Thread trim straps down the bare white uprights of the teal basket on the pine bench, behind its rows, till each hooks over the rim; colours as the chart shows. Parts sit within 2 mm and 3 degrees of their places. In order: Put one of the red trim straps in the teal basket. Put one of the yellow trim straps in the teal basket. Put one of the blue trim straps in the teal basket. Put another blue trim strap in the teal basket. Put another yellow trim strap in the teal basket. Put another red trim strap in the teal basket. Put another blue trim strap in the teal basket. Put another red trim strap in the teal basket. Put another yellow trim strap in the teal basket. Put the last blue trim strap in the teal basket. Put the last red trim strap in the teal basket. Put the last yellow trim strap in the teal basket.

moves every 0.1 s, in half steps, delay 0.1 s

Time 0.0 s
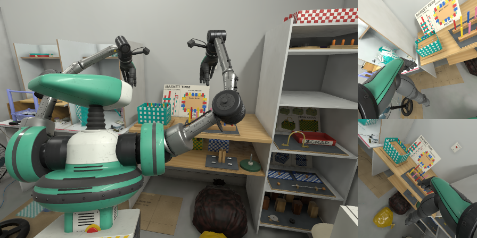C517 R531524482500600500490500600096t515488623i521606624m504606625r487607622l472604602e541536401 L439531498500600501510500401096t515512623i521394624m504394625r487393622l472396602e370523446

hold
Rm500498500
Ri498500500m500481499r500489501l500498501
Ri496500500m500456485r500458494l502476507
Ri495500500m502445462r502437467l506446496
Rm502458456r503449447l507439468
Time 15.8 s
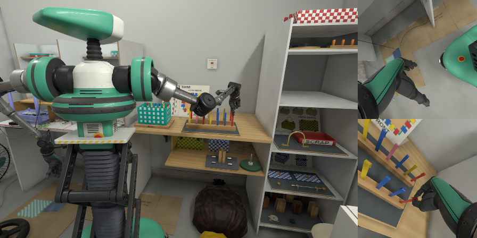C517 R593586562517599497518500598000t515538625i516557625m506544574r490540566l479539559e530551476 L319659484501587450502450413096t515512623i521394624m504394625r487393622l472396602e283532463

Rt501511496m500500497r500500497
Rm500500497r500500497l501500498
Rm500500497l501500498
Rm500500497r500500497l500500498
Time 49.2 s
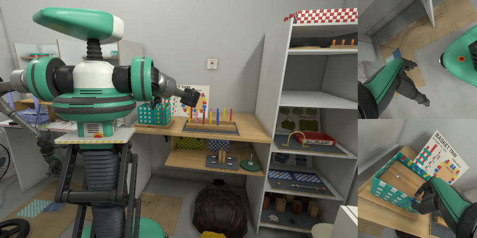C517 R455579582503600504525496597006t515532625i516562625m506543572r490540565l478540558e515549506 L319659484501587450502450413096t515512623i521394624m504394625r487393622l472396602e283532463

R564456513499498502500
R590472517
R602488517499498502500m500501501l501500501
R605498519e544468454
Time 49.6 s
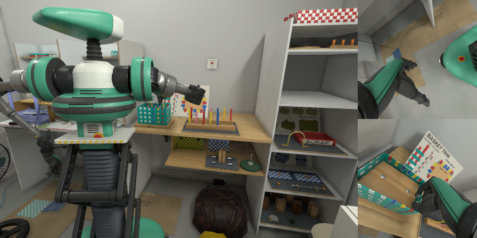C517 R469572585502600503524496597006t515531625i516562625m507543574r490540566l478540559e521543502 L319660484501587450502450413096t515512623i521394624m504394625r487393622l472396602e283532463

R605500519498498499500l501499501
R605500519497496501500
R605498519
R607500520
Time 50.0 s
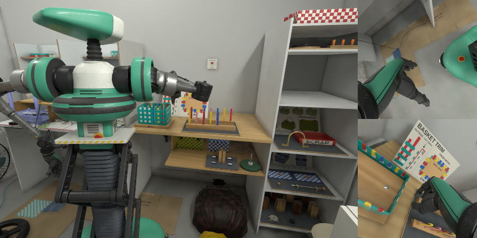C517 R492572589502600501522498597006t515531625i516562625m507544575r490540566l479539560e529537493 L319660484501587450502450413096t515512623i521394624m504394625r487393622l472396602e283532463

R607500520500498500500
R605500519
R605498519499498502500
R604500521
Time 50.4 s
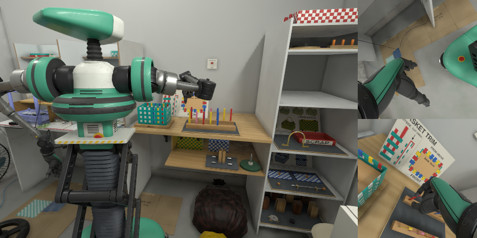C517 R515572593501600501521499598006t515531625i516562625m507544575r490540566l479539560e532534488 L320659484501587450502450413096t515512623i521394624m504394625r487393622l472396602e283532463

R604500521500498500500
R604502518500498500500
R601504519500498500500
R586516517500498500500e488500523
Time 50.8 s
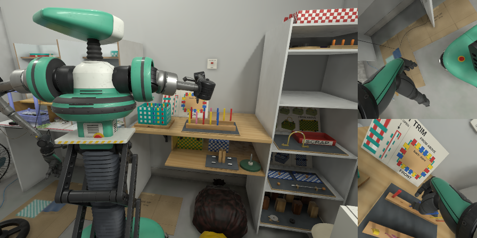C517 R538572598500600500519500598006t515531625i516562625m507544575r490540566l479539560e532534489 L320659484501587450502450413096t515512623i521394624m504394625r487393622l472396602e283532463

R565530511
R540530508
R517528503
R504516500
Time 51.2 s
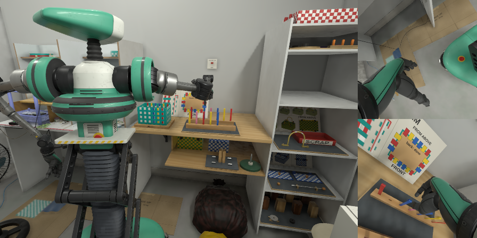C517 R550578600500600500518500598006t515531625i516562625m507544575r490540566l479539560e529535494 L320659484501587450502450413096t515512623i521394624m504394625r487393622l472396602e283532463

hold
hold
hold
hold
R497506498500498500500
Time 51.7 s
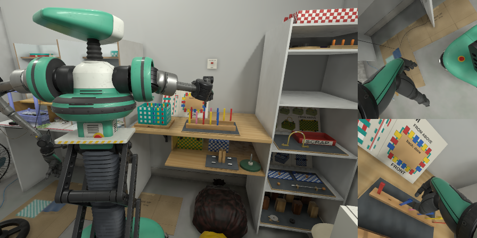C517 R550579600500600500519500598006t515531625i516562625m507544575r490540566l479539560e529536494 L319659484501587450502450413096t515512623i521394624m504394625r487393622l472396602e283532463

R492514498
R494524499
R498528499
R500522500
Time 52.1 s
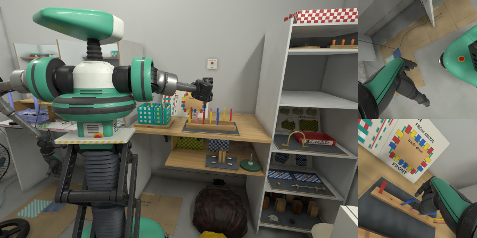C517 R549582600500600500518500598006t515531625i516562625m507544575r490540566l479539560e529536493 L319659484501587450502450413096t515512623i521394624m504394625r487393622l472396602e283532463

R500514500
hold
hold
Rt500504500i500499501
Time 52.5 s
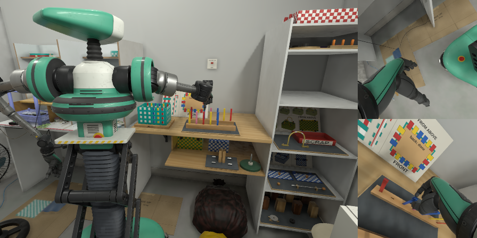C517 R549586600500600500518500598006t515531625i516562625m507544575r490540566l479539560e529538493 L320659484501587450502450413096t515512623i521394624m504394625r487393622l472396602e283532463

R500500500t500506500i500497501
Ri500495500
Rt500505500i500493500
Rt500505500i501493500
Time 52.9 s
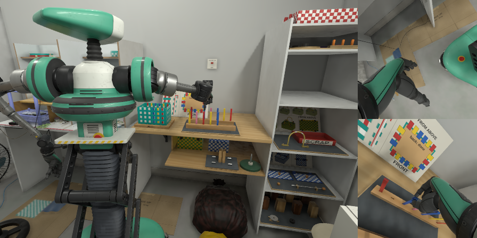C517 R549586600500600500518500598000t515536625i516560626m507544575r490540566l479539560e529538493 L320659484501587450502450413096t515512623i521394624m504394625r487393622l472396602e283532463

hold
Rt501505498i501494497m500500499l500500499
Rt501509496i501491496m500500497r500500497l500500498
Rt502513495i502488495l501500497
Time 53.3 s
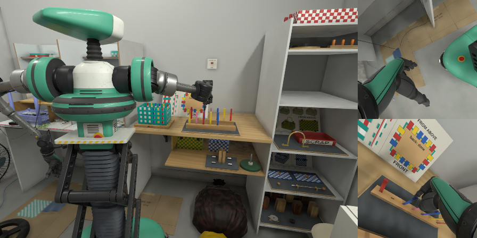C517 R549585600500600500518500598000t515538625i516556627m507544574r490540566l479539560e529538493 L319659484501587450502450413096t515512623i521394624m504394625r487393622l472396602e283532463

Rm500500497r500500497
Rt501512496m500500497r500500497l501500497
Rm500500497
Rm500500497r500500497l500500498
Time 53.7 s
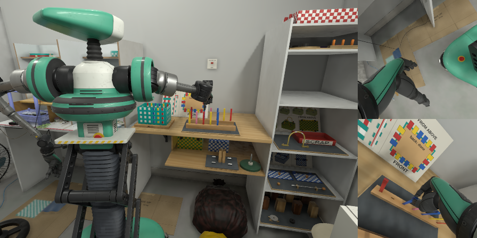C517 R549586600500600500518500598000t515539624i516556626m507544570r491540562l480539556e529538493 L320659484501587450502450413096t515512623i521394624m504394625r487393622l472396602e283532463

R500494500m500500497r500500497l500500498
R500472500
R500442500m500500497r499501497l500501498
R498414499
